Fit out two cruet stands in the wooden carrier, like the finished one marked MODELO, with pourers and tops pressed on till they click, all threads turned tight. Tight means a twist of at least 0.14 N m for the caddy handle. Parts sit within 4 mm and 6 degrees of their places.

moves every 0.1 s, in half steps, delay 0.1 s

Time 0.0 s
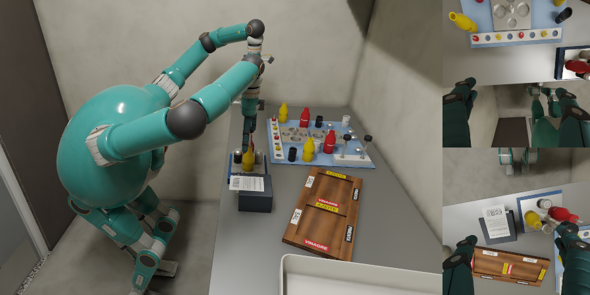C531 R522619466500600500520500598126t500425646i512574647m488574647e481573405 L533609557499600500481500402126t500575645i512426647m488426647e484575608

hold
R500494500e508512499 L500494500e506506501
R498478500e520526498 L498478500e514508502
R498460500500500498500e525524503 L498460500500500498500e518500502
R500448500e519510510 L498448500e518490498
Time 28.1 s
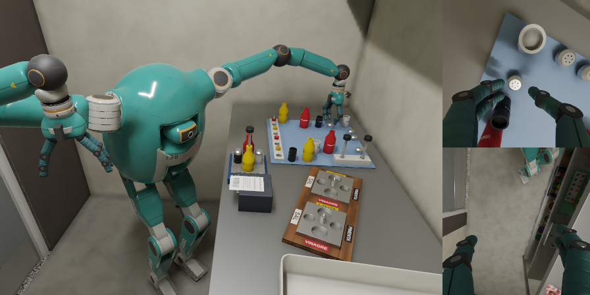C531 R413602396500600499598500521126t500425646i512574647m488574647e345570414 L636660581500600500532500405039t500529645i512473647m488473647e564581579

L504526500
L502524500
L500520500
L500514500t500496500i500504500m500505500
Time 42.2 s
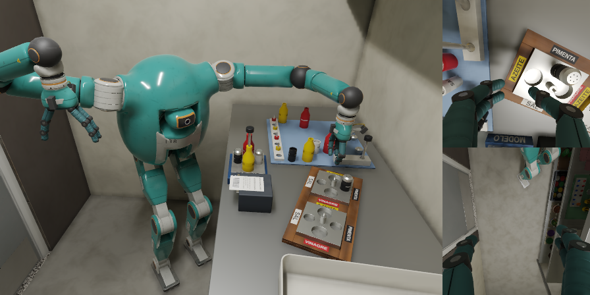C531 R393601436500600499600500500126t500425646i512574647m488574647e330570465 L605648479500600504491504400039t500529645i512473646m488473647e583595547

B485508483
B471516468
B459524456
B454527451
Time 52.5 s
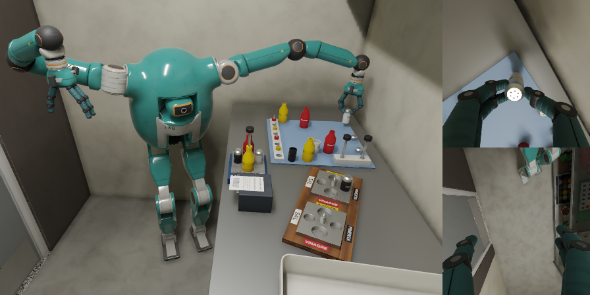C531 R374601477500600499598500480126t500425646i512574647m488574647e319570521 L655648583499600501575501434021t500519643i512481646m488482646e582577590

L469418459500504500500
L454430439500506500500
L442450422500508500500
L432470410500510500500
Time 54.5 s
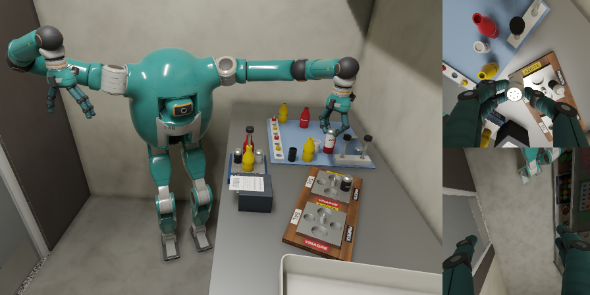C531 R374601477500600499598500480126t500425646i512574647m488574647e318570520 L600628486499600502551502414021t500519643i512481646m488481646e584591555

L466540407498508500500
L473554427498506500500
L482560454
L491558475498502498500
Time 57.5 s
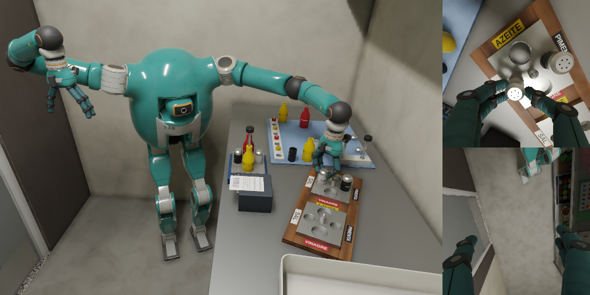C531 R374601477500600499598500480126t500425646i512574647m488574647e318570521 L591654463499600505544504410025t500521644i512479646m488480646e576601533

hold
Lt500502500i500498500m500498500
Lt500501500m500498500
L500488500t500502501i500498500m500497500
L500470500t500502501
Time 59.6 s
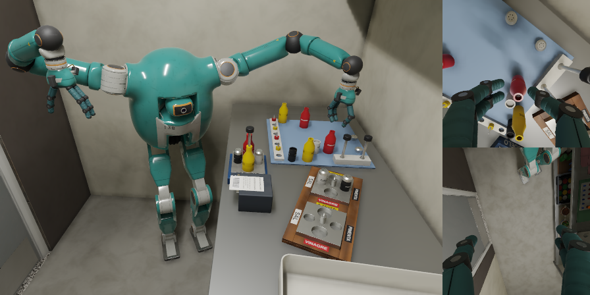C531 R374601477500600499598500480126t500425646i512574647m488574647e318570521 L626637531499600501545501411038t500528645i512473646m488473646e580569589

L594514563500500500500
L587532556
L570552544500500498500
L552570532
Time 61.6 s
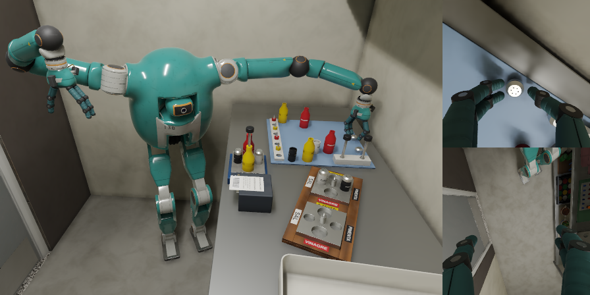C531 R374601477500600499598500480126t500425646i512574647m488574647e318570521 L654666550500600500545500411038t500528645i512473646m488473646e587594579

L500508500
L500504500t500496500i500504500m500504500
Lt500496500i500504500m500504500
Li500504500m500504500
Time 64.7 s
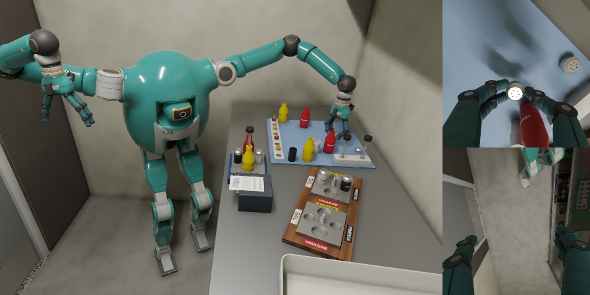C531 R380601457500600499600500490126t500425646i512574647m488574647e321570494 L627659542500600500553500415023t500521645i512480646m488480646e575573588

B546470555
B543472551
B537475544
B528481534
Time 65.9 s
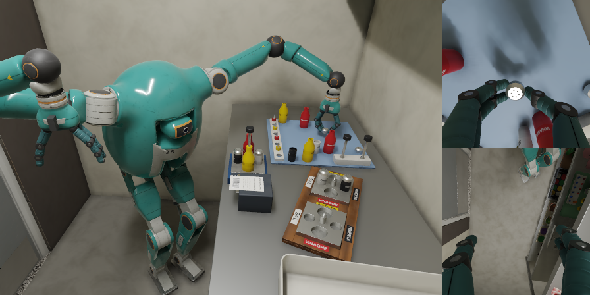C531 R406601404500600499598500518126t500425646i512574647m488574647e339570423 L620660554500600500575500433023t500521645i512480646m488480646e557573584

B524468540
B525466542
B526465543
B525466542
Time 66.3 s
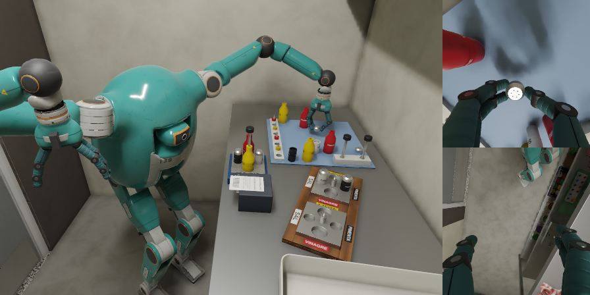C531 R416601385500600499595500530126t500425646i512574647m488574647e347570396 L611660559500600500582500443023t500521645i512480646m488480646e545573582

B523469540
B521472536
B518476531
B514480524
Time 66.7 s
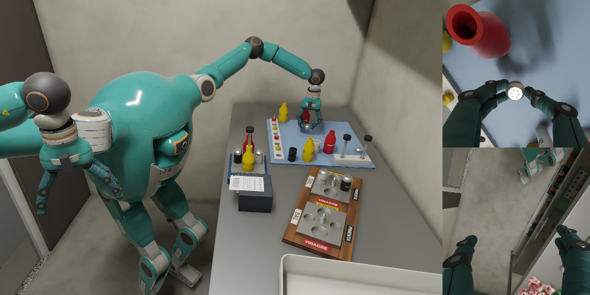C531 R429601366500600499591500541126t500425646i512574647m488574647e359570369 L601659563500600500588500453023t500521645i512480646m488480646e533573578

B510486517
B506492510
hold
hold
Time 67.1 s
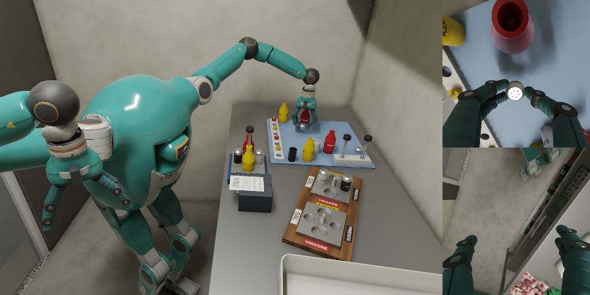C531 R436602358500600500589500546126t500425646i512574647m488574647e366570357 L596659564500600500591500458023t500521645i512480646m488480646e528573575

hold
hold
hold
hold
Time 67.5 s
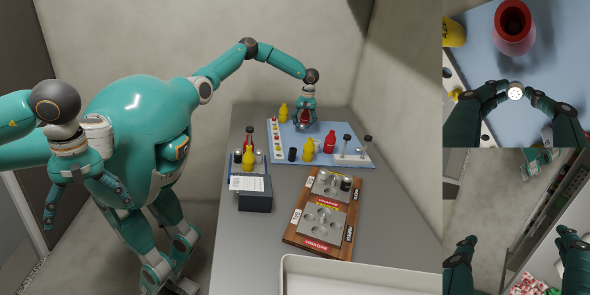C531 R436601359500600499589500546126t500425646i512574647m488574647e366570357 L596660565500600500591500458023t500521645i512480646m488480646e528573575

hold
L502494484500504500500
L504488463500506500500
L503482445500510500500
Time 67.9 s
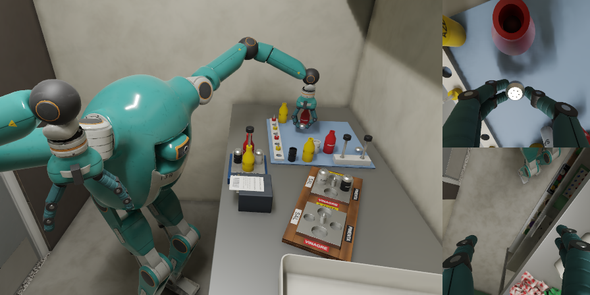C531 R436601359500600499589500546126t500425646i512574647m488574647e366570357 L597659563500600500590500457023t500521645i512480646m488480646e528573575

L506478431500512500500
L508474414500516500500
L508472402500518500500
L510472400500520500500
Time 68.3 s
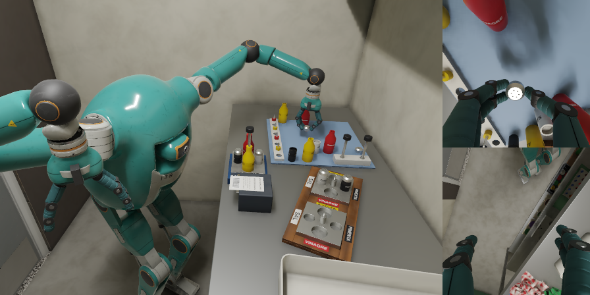C531 R436601359500600499589500546126t500425646i512574647m488574647e366570357 L598655548500600500586500449023t500521645i512480646m488480646e531577574

L508474404500518500500
L506482419500516500500
L506488435500512500500
L505500455500508500500
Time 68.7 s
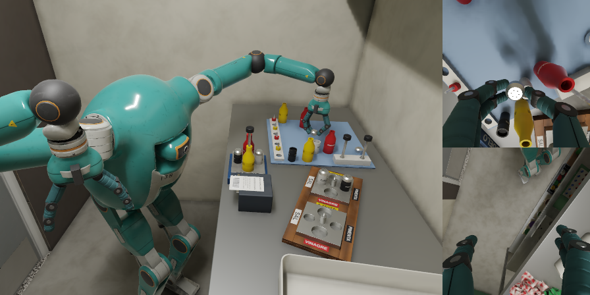C531 R436601359500600499589500546126t500425646i512574647m488574647e366570357 L600649528500600500578500438023t500521645i512480646m488480646e538587570

L503508471498506500500t500489497i500510497
L501508488
L502504498
L500502500
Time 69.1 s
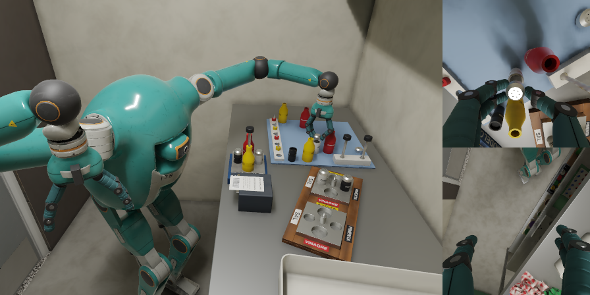C531 R436601359500600499589500546126t500425646i512574647m488574647e366570357 L601650521500600500575500434023t500521645i512480646m488480646e541591566

hold
hold
hold
L503504506502500498500
L507508507
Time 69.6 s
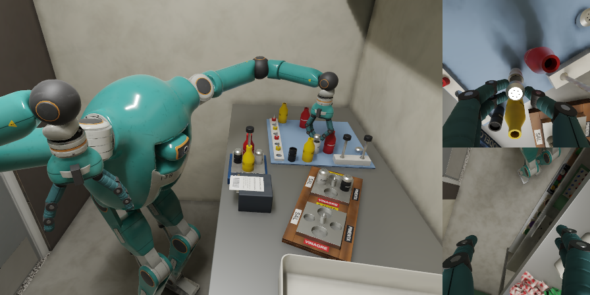C531 R436601359500600499589500546126t500425646i512574647m488574647e366570357 L601650521500600500575500434023t500521645i512480646m488480646e541591566

L507510507
L502512504
L500510500
L500508500
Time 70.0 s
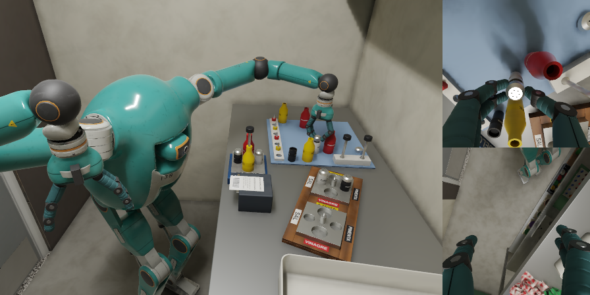C531 R436601359500600499589500546126t500425646i512574647m488574647e366570357 L602652523501600500575500434023t500521645i512480646m488480646e541592567

L500508500
L500508500
L500506500
L500504500
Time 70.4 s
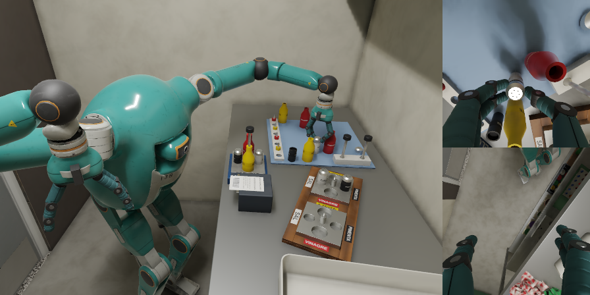C531 R436601359500600499589500546126t500425646i512574647m488574647e366570357 L602654522501600500575500434023t500521645i512480646m488480646e541592567

hold
hold
hold
L500506500t500478490i500518493m500517494
L500510500t500464479i500529486m500528488
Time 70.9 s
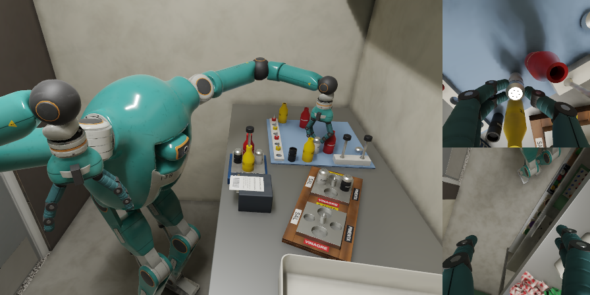C531 R436601359500600499589500546126t500425646i512574647m488574647e366570357 L602654522501600500575500434023t500521645i512481646m488480646e541592567

L500512500t500459473i500534482m500534484
L500516500502500500500i500534482m500534483
L500520500m500535483
L498524500
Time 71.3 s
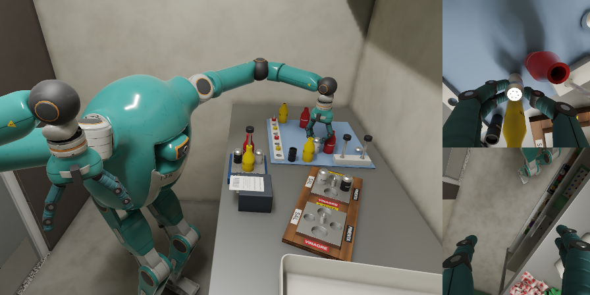C531 R436601359501600499589500546126t500425646i512574647m488574647e366570357 L602655522501600501575500434021t500519644i512481645m488480646e541593567

L498528502
L500532502
L500534502
hold
hold
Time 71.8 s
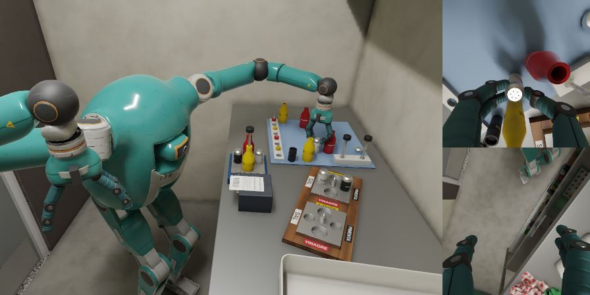C531 R435602358501600499589500546126t500425646i512574647m488574647e366570357 L602656522502600501575499434020t500519644i512481645m488481645e542593566

L498512502
L498492502
L500472500
L500450498
L497432492
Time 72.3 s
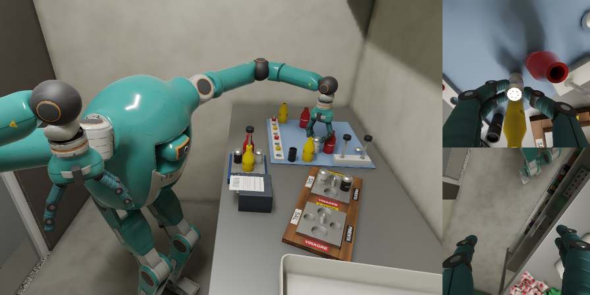C531 R436601359500600499589500546126t500425646i512574647m488574647e366570357 L602653522500600501575501434021t500518644i512481646m488480646e542592566

L496422484
L494418465500504500500
L491424441500506500500
L487444413500508500500
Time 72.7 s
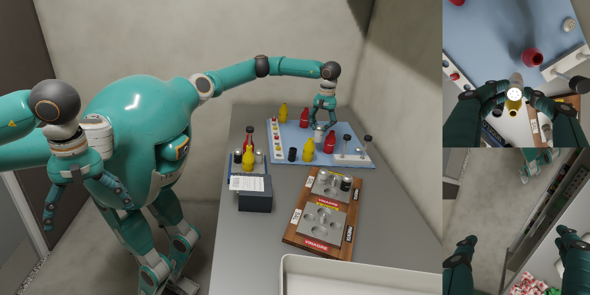C531 R436601359500600499589500546126t500425646i512574647m488574647e366570357 L601637518501600501574500433021t500518644i512481646m488480646e543589564

L485466395500510500500e540506435
L483488381500512500500e538502429
L481502375500514500500e535496423
L476510372498514500500e532502417
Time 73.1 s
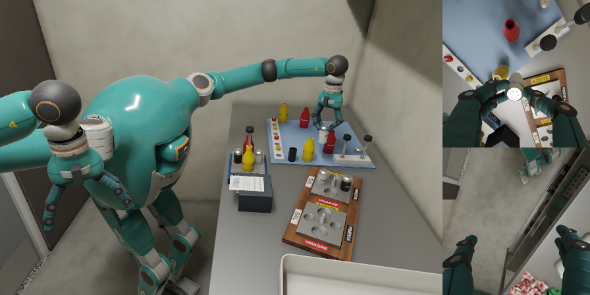C531 R436602359500600499589500546126t500425646i512574647m488574647e366570357 L598629497501600501569500428021t500518644i512481646m488480646e551590551

L472516372498514502500e528502414
L467518375500514500500e524502412
L461514378500512500500m500536481
L453514379498512500500
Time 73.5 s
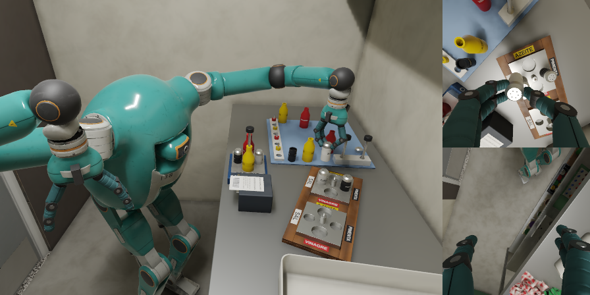C531 R436601359500600499589500546126t500425646i512574647m488574647e366570357 L593632469501600501561500421021t500518644i512481646m488480646e557590533

L449514381498512500500e505496413
L445516384500514500500e499492411
L444514386500514500500
L444522392500512500500
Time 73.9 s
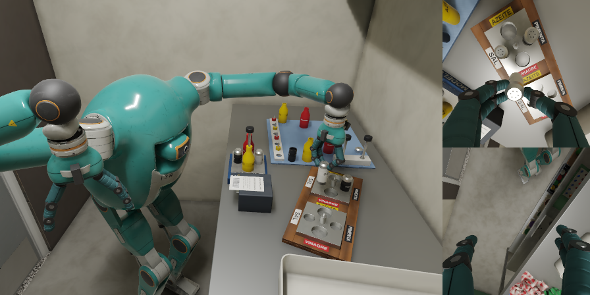C531 R436601359500600499589500546126t500425646i512574647m488574647e366570357 L582635444501600501553500415021t500518644i512481646m488480646e559590513

L448524402498510500500
L456530421498508500500
L469534441498506500500
L484534468500504500500
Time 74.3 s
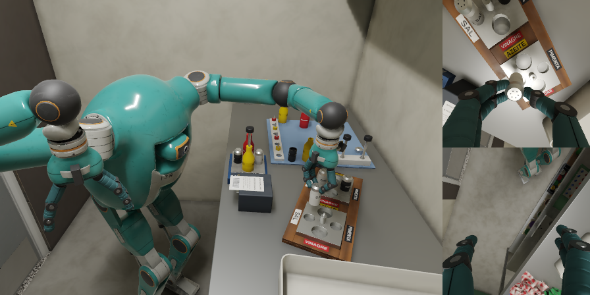C531 R436601359500600499589500546126t500425646i512574647m488574647e366570357 L571640422501600501546500411021t500518644i512481646m488480646e557593495

L494530487
L498518496
L500508500
L500502500
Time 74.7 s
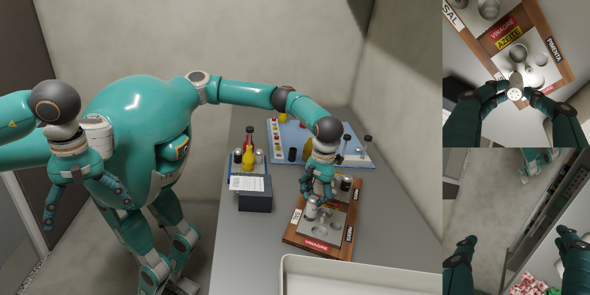C531 R436601359500600499589500546126t500425646i512574647m488574647e366570357 L569646418501600501545500411021t500518644i512481646m488480646e555596490

hold
hold
L500506502500500504500
L500510502503502506500
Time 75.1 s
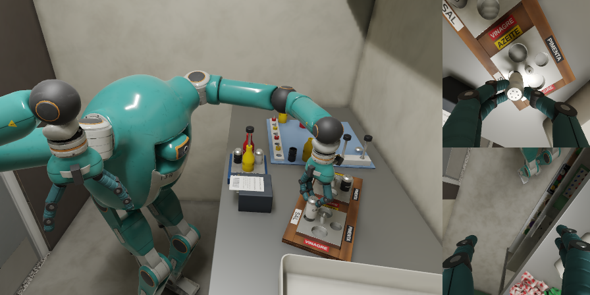C531 R436601359500600499589500546126t500425646i512574647m488574647e366570357 L569646418501600501545500411021t500518644i512481646m488480646e555596490

L500512502
L500512500502500502500
L500512500
L500512500
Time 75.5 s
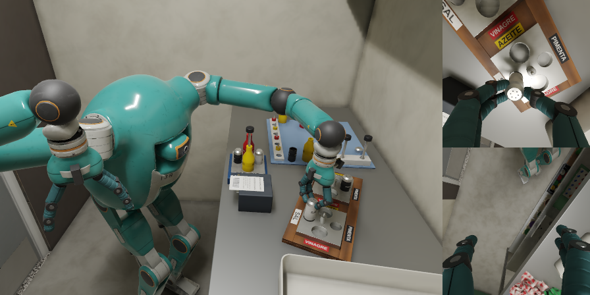C531 R436601359500600499589500546126t500425646i512574647m488574647e366570357 L569649418498600503544503410021t500518644i512481646m488480646e555597490

L502512500
L500514500
L500514500
L500512500
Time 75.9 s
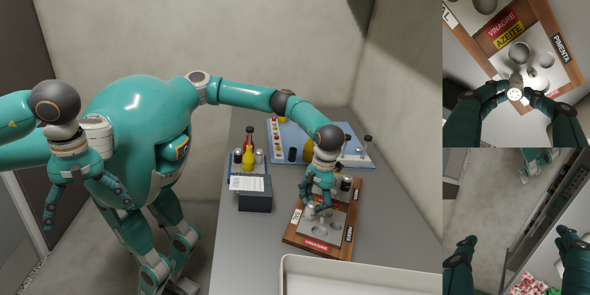C531 R436601359500600499589500546126t500425646i512574647m488574647e366570357 L569652418498600503544503410021t500518644i512481646m488480646e555599490

L500508500
L500506500
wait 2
Lt500478490i500518493m500520493
L500502500t500500501i500501500m500501500
Lt500501500i500499500m500499500
L500502500t500502500i500498500m500498500
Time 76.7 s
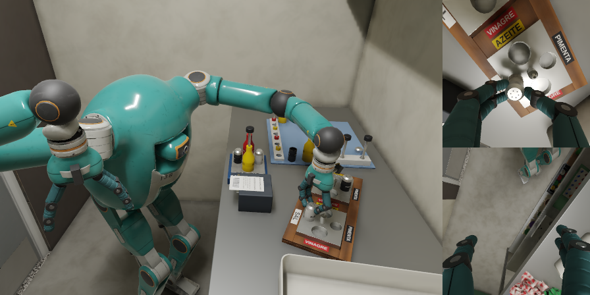C531 R436601359500600499589500546126t500425646i512574647m488574647e366570357 L569653418498600503544503410024t500520644i512480646m488479646e555600490

Lt500503499i500497500m500497500
Lm500497500
Li500498500
L500486500i500498500m500498500
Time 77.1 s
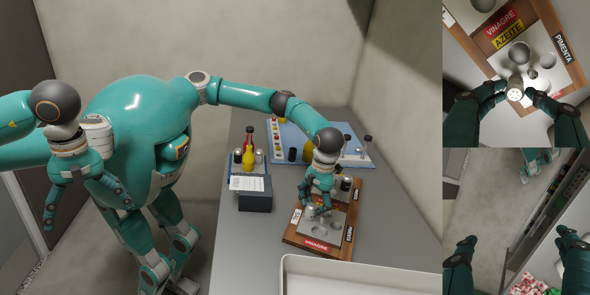C531 R436601359500600499589500546126t500425646i512574647m488574647e366570357 L569653418498600503544503410030t500523644i512477646m488476647e555600490

L500468500t500503502i500500501m500501500
L500456514t500499501i500503500m500504499
L499456538t500483494i500515495m500516495
L499466571t500494499i500505499m500505499
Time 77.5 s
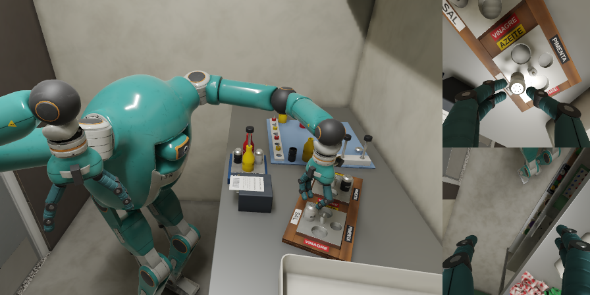C531 R436601359500600499589500546126t500425646i512574647m488574647e366570357 L569647420498600502544503410029t500524645i512478646m488478646e555597491

L498482599t500482493i500515495m500515495
L500494619500500500500t500509504i500493503m500493503
L499504627500500500500
L498508629
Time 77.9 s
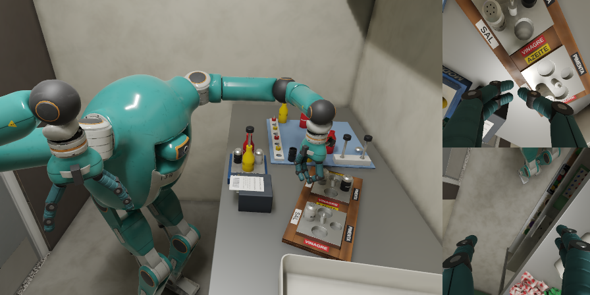C531 R436601359500600499589500546126t500425646i512574647m488574647e366570357 L569643442499600502544502410012t500515643i512485645m488485645e559595511

L498510629500500500500
L500510629
L498510629
L498508629
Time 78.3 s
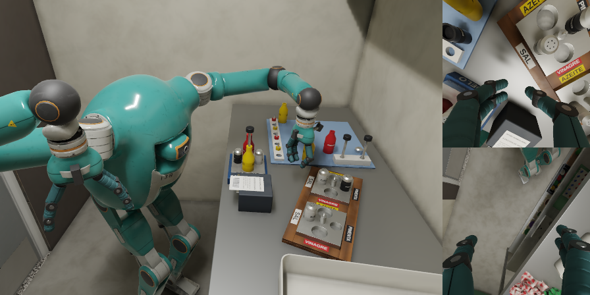C531 R436601359501600499589500546126t500425646i512574647m488574647e366570357 L568645470499600501544502410028t500523646i512478647m488478647e556593539

L498508629
L498510629500500500500
L498510629
L500508629
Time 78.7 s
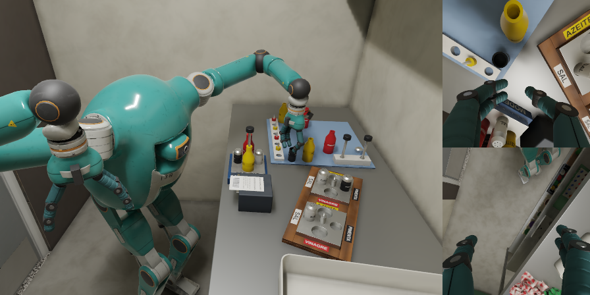C531 R436601359500600499589500546126t500425646i512574647m488574647e366570357 L567647498499600501545501410028t500523646i512478647m488478647e542584564

L500508629
L500508629500502500500e409426543
L498508629
L498510629
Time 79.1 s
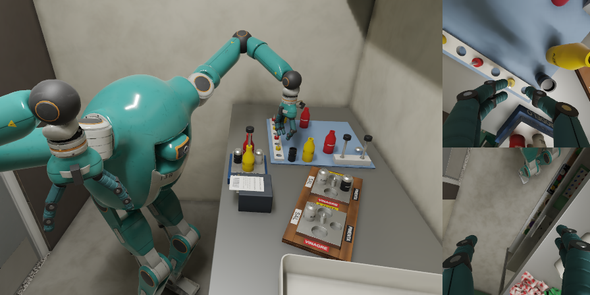C531 R436601359500600499589500546126t500425646i512574647m488574647e366570357 L566649526499600500544501410028t500523646i512478647m488478647e522567577

L498510631
L499510625
L498512617
L498514601500500498500e469494510
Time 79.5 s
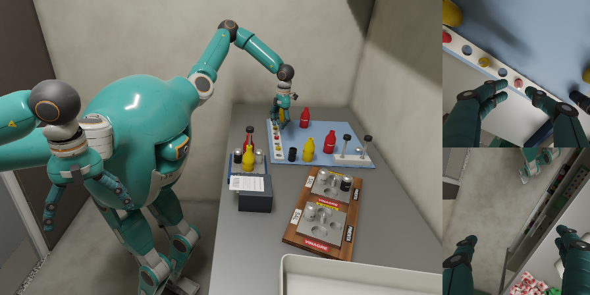C531 R436601359500600499589500546126t500425646i512574647m488574647e366570357 L565651553499600500544500410028t500523646i512478647m488478647e507557580

L500516585
L499520559
L500524530
L499520510
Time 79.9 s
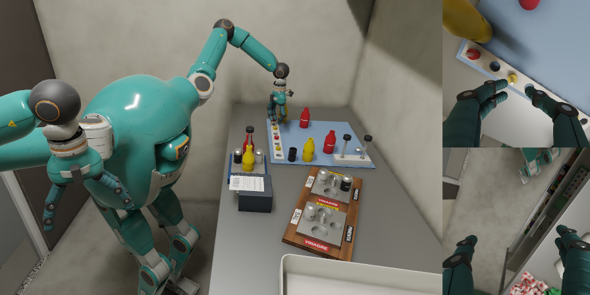C531 R436601359500600499589500546126t500425646i512574647m488574647e366570357 L565655569500600500545500410028t500523646i512478647m488478647e503556582

L500510502
L500504500
hold
hold
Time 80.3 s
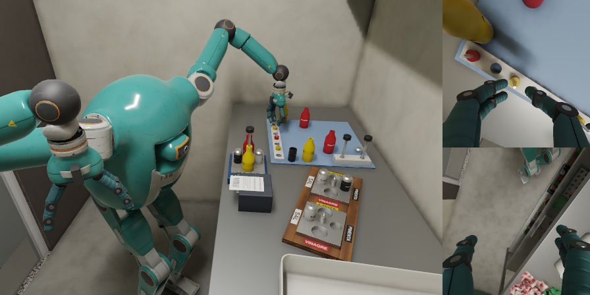C531 R436601359500600499589500546126t500425646i512574647m488574647e366570357 L565657570500600500544500410028t500523646i512478647m488478647e504557582

hold
L502510500
L504522501
L504526503
L502526502
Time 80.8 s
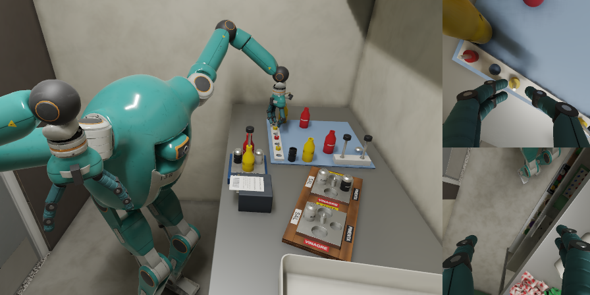C531 R436601359500600499589500546126t500425646i512574647m488574647e366570357 L565660570500600500545500410028t500523646i512478647m488478647e505558582

L502520500
L500516500t500496500i500505500m500505500
L500510500t500495500
Lt500495500i500506500m500506500
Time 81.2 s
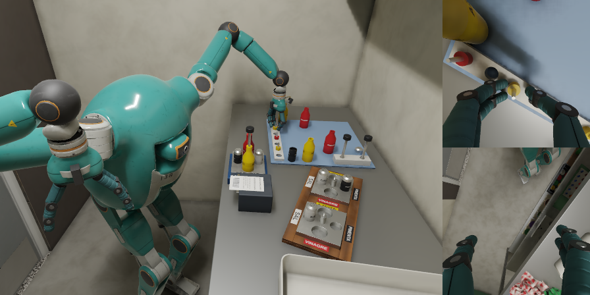C531 R436601359500600499589500546126t500425646i512574647m488574647e366570357 L566664570500600500544500410027t500523646i512479647m488479647e508559581

L500502500t500495500i500506500m500505500
Lt500495500i500506500m500505500
Lt500495500i500506500m500505500
Lt500497499i500503499m500502499
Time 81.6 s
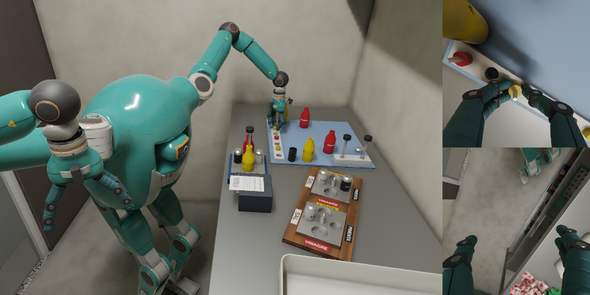C531 R436601359500600499589500546126t500425646i512574647m488574647e366570357 L566665571500600500545500410015t500517646i512485647m488484647e508559581

Lt500493496i500506497m500506497
Lt500488494i500509495m500509496
L502500498t500487494i500510495m500510496
L502484500t500488495i500510496
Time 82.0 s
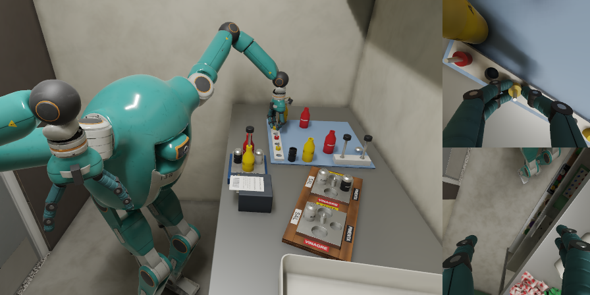C531 R436601359500600499589500546126t500425646i512574647m488574647e366570357 L566665570500600500545500410012t500515645i512486646m488486646e508559581

L502464502
L506446513
L511438527
L522432548
